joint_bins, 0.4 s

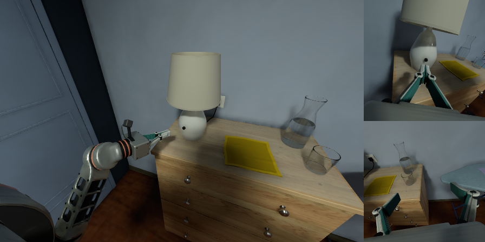R joints -30 55 64 142 -132 82 -11, 450 -505 198, 89 7 -45, 11 -99 6, 144. L joints 0 18 9 138 -156 68 -29, 564 267 109, 90 -41 -17, -41 -91 1, 0. Torso joints 305. Camera 128 31 466, 80 30 -51, 35 -94 0

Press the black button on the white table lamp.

128 128 128 128 128 128 128 255 124 107 116 110 133 82 117 0 128
